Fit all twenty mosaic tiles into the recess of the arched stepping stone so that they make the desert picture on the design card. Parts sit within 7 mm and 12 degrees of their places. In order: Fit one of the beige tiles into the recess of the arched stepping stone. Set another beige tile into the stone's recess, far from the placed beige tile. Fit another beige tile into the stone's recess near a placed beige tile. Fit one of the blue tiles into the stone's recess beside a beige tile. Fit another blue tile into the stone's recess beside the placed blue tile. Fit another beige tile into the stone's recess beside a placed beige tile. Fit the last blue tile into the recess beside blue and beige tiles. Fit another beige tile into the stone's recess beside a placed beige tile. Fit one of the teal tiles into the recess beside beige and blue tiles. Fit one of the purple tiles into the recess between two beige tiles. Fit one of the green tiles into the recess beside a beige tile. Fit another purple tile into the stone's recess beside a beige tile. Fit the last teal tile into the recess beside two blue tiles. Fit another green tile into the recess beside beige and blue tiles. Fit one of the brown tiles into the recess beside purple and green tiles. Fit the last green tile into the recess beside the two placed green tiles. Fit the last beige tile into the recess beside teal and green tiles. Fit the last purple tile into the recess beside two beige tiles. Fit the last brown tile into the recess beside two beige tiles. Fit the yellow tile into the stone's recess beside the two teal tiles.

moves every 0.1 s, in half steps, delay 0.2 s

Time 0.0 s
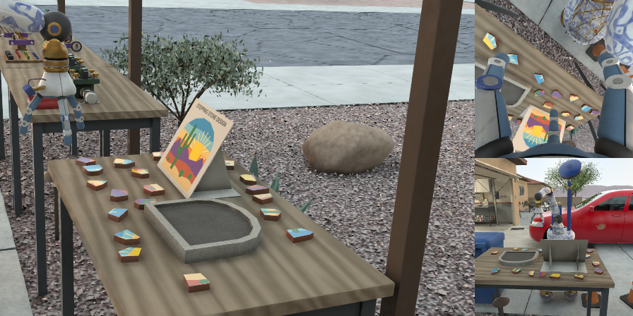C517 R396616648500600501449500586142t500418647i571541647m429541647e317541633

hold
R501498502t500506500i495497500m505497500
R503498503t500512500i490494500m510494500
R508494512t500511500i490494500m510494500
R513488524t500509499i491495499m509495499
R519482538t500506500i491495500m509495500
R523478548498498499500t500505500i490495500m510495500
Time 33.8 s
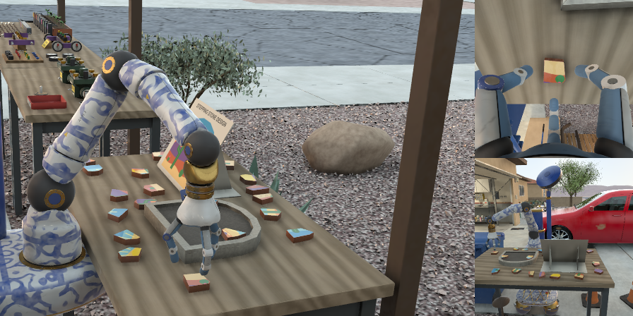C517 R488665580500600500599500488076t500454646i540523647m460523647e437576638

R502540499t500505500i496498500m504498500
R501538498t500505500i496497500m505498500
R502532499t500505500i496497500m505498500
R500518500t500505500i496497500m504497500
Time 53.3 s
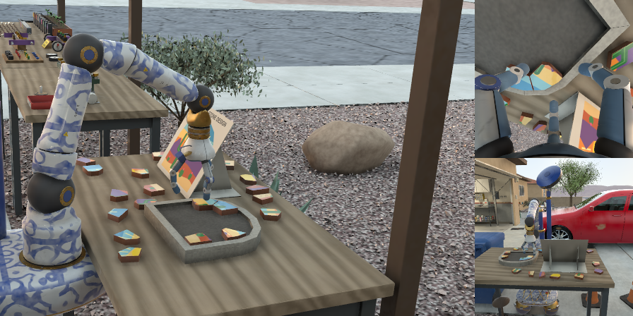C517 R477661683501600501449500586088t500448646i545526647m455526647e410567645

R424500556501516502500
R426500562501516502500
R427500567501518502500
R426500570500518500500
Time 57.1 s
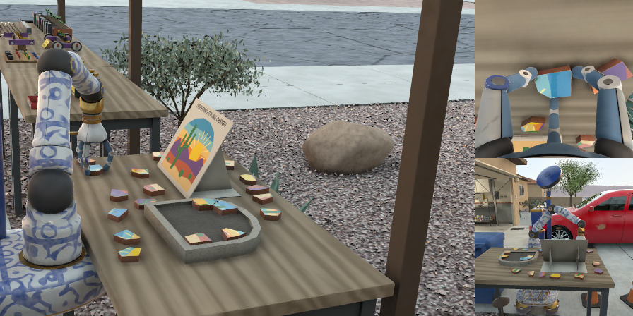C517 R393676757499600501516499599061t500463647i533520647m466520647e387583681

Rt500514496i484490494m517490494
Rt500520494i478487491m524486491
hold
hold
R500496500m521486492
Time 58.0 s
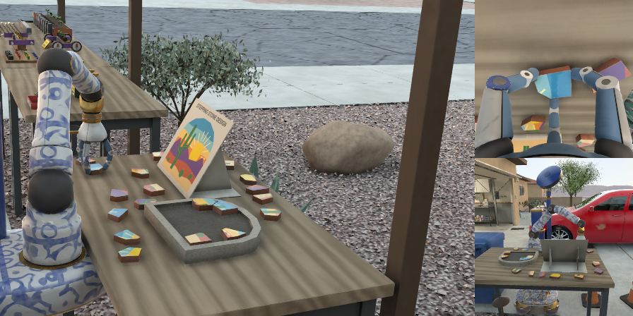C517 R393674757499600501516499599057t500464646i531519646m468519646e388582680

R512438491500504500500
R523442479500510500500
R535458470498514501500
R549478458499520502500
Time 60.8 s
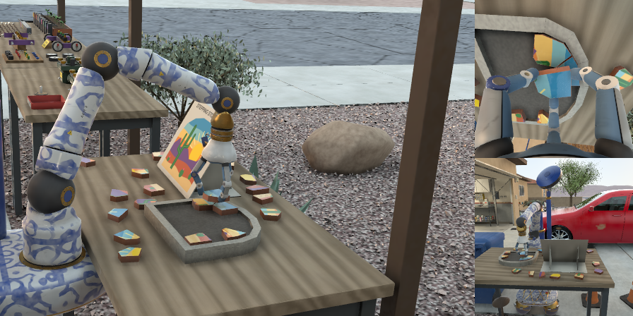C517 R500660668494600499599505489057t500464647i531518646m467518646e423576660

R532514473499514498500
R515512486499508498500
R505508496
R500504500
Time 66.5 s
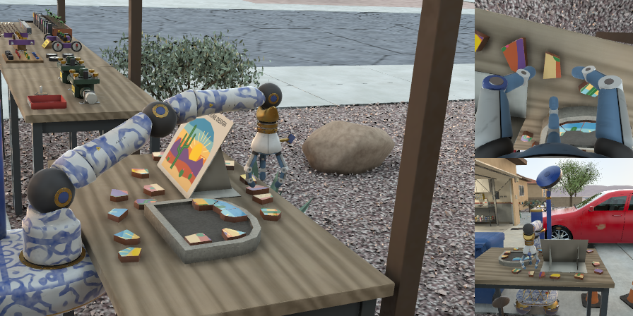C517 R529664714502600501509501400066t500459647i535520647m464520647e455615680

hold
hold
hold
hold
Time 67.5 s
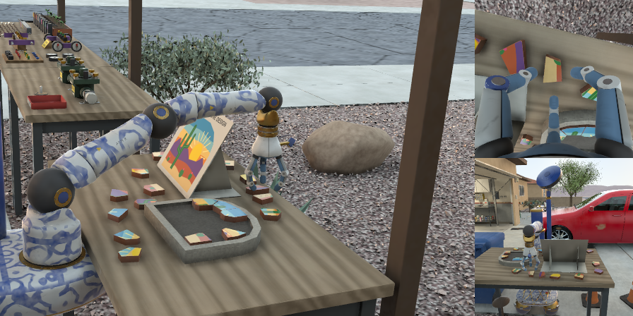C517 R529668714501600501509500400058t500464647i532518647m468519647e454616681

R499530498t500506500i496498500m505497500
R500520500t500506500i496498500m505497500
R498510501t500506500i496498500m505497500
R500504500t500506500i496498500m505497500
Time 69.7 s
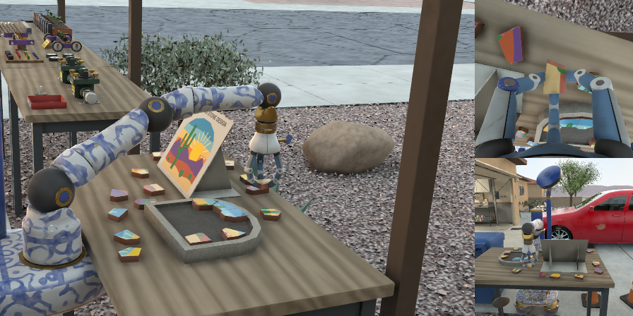C517 R526661708500600500517500401034t500477646i524514646m478513646e450609680

R489496437496470499500
R488498433496468499500
R486500431496466499500
R479500429496466499500
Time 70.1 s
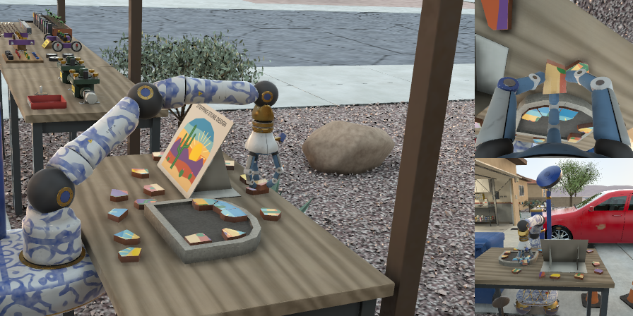C517 R524660695501600498538498407034t500477646i524514646m479513646e443600679

R472498429494464502500
R469498430494464502500
R463498431494462502500
R457498433496462501500e458458476
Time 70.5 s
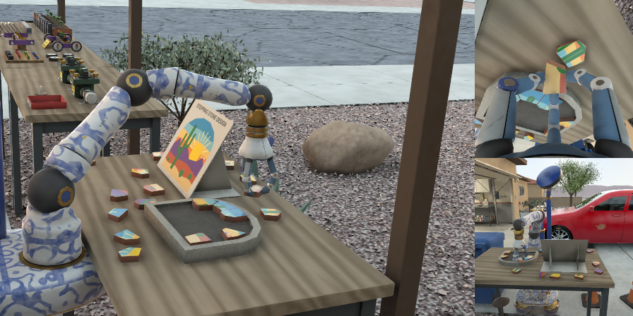C517 R518660678502600496563495422034t500477646i524514646m479513646e437591675

R453498432494462502500
R447498436494462502500
R446498438494462502500
R444498439494462502500
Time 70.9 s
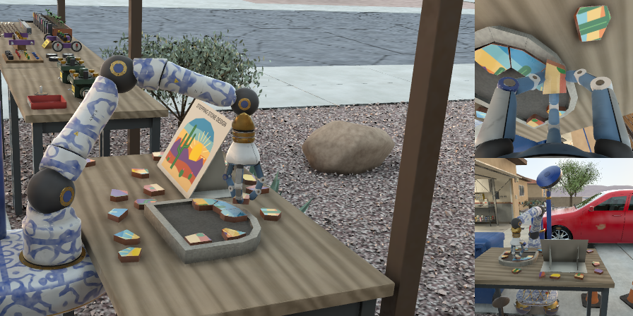C517 R509660665504600493580493440034t500477646i524514646m479513646e427581668

R444498439495462504500
R444498439495464504500
R443498437493464504500
R444498439493464504500
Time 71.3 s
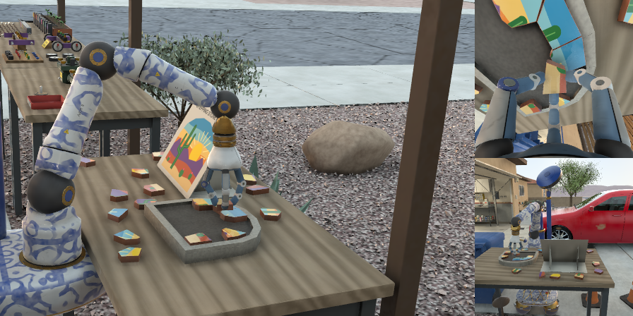C517 R498660652505599491593492465034t500477646i524514646m479513646e417572656

R444498440495464504500
R447498442495464504500
R452500445495468504500
R460502453495472504500
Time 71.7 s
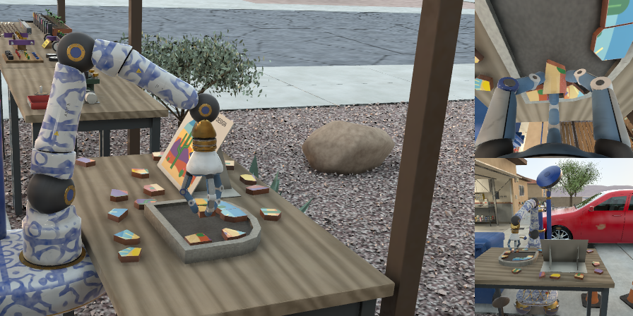C517 R486660639506599489599493491034t500477646i524514646m479513646e408566638

R468506465495480504500
R477508475496486501500
R488508487498492501500
R494504493
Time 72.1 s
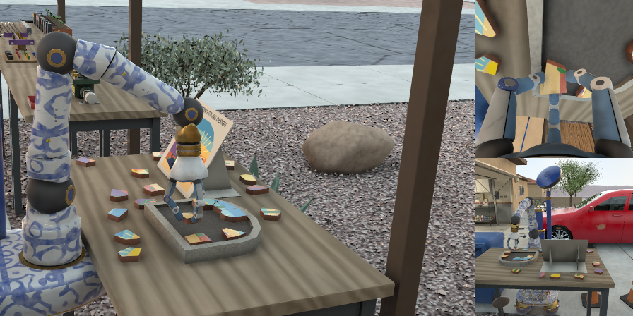C517 R479661631507599487600494508034t500477646i524514646m479513646e403565622

R498502499
R500500500
hold
hold
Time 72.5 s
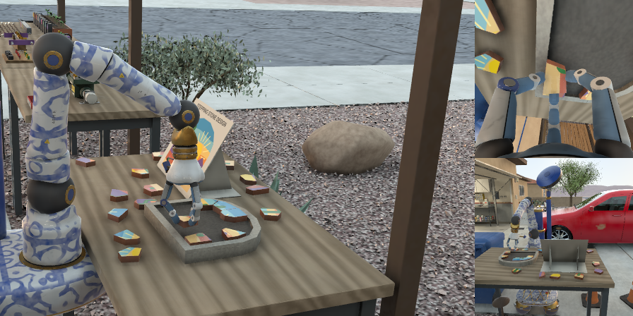C517 R478662630507599487599494509034t500477646i524514646m479513646e402565621

R500500500
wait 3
R501502498498500501500
R503504497
R503506497i480486489m519488490
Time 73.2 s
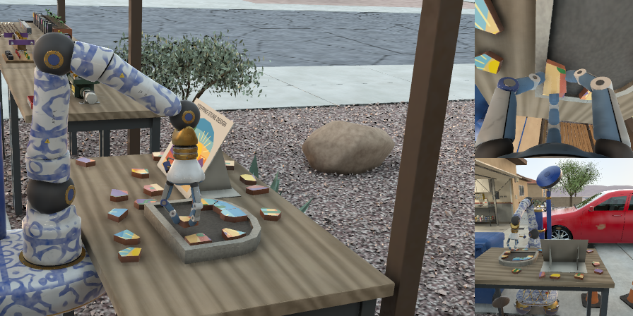C517 R478662630507599487599494509034t500477646i524514646m479513646e403565622

R501508498
R500514500
R500518500
R500516500
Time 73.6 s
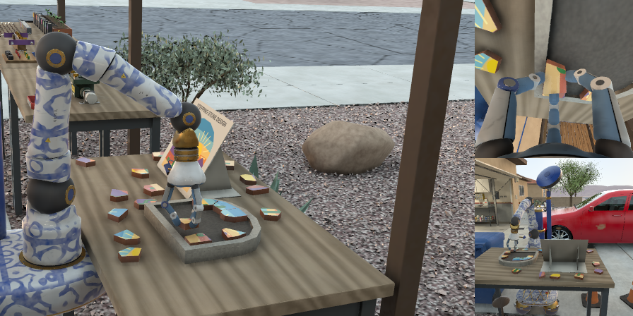C517 R479664630507599486599495509034t500477646i524514646m479513646e404565625

R500512500
R500508500
hold
R499500498
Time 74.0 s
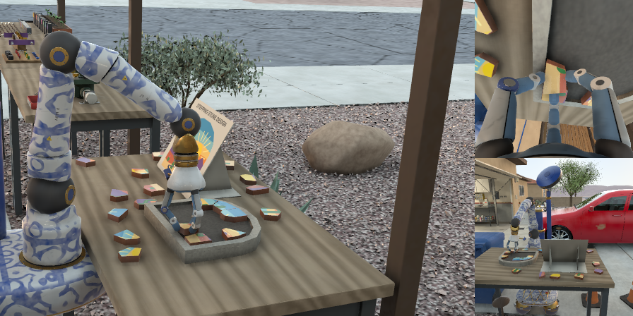C517 R479667630507599486599495509034t500477646i524514646m479513646e405565628

hold
hold
hold
R500498500t500509496i489492495m510493496
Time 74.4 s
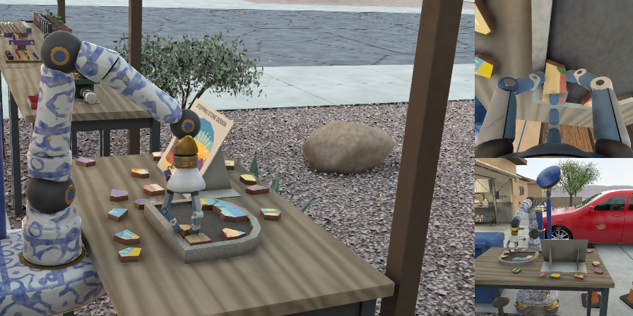C517 R479667630507599486599495509035t500477646i524514646m478513646e405565628

Rt500500501i499500500m501500500
R500498500t500499500i501500500m499500500
R500498500t500499500i501501500m499501500
R500496500t500499499i501501500m499501500
R500490500t500498499i502501499m498501499
R500476500t500490500i507504500m493504500
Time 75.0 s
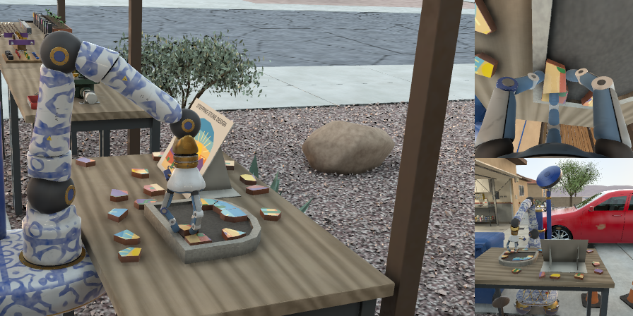C517 R479667630507599486599495509039t500474647i526515646m477514646e404565628

R499462498500502500500t500485500i512507500m488507500e489502453
R494452493502508499500t500485500i512507501m487507501e485504436
R488448487502514499500i507504501e480508433
R482454478504520499500i502501500
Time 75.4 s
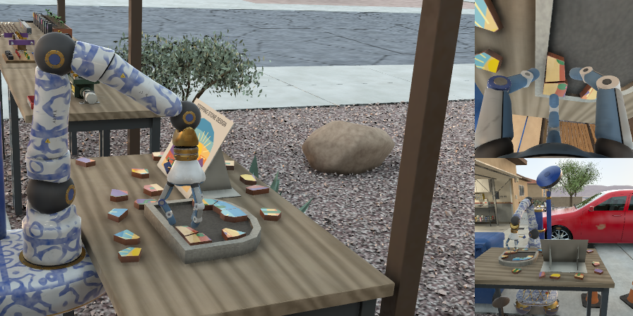C517 R478660629507599486600494507064t500460647i536521646m467520646e402565618

R479466475506524498500t500498500
R474478472506526500500m499501500
R474488472506528500500
R479494477504524501500
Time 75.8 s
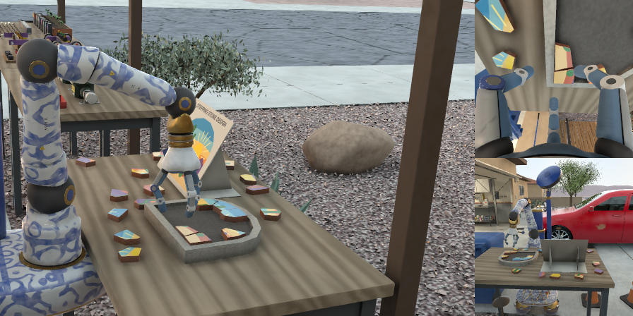C517 R474652624505599489599493490072t500456646i538522647m462522647e396568606

R483496484502518501500
R491498490502510501500
R494498493
R498498499500502500500
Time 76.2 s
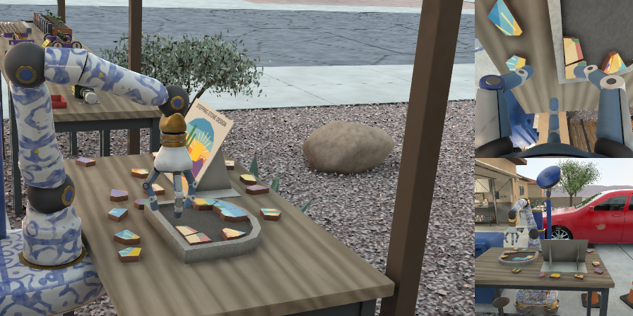C517 R470651620504600492597494476072t500455646i538522646m462522647e392569603

R500500500
hold
hold
hold
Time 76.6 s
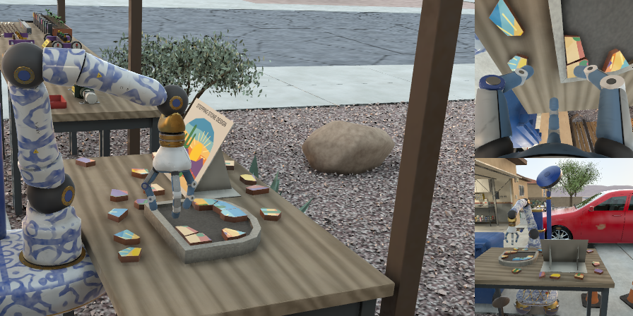C517 R470651620504600492597494475072t500455646i538522646m462522647e392569603

B500504500
B500512500
B500521500
B500529500
B500535500
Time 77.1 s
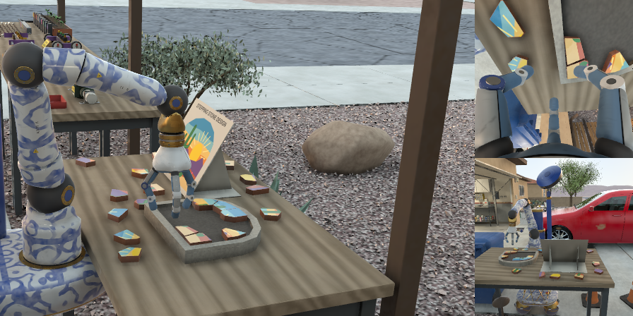C517 R469651623504600492597494476072t500455646i538522646m462522647e390569607

B500541500
B500547500
B500551500
B500553500
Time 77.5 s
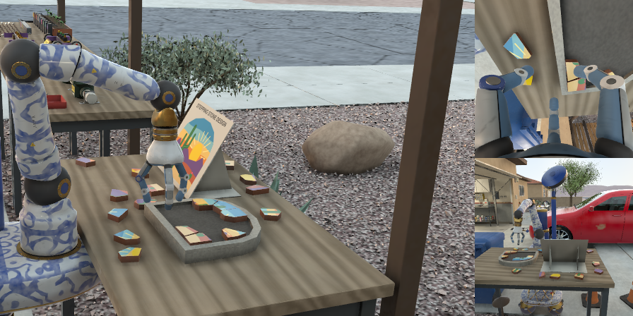C517 R463651637504600492597494476072t500455646i538522646m462522647e383569622

B500554500
B500554499
B500552499
B500548500
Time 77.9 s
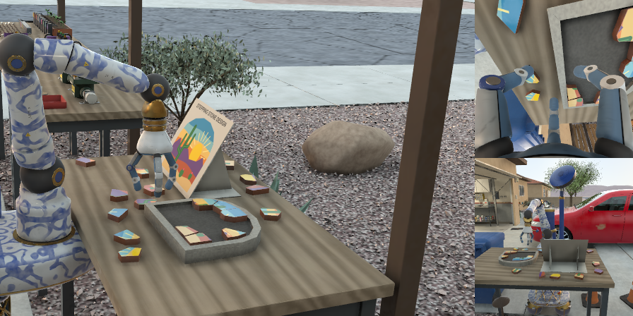C517 R454651658504600492597494476072t500455646i538522646m462522647e374569643

B500544500
B500538500
B500531500
B500523500
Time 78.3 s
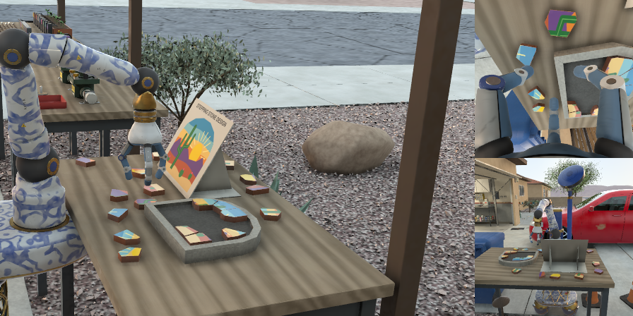C517 R446651676504600492597494475072t500455646i538522646m462522647e367569660

B500515500
B500507500
hold
hold
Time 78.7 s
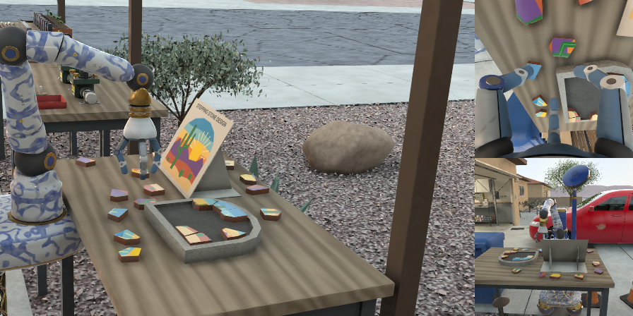C517 R442651684504600491597494475072t500455646i538522646m462522647e364569667

hold
hold
R499500498500502500500
R497500497
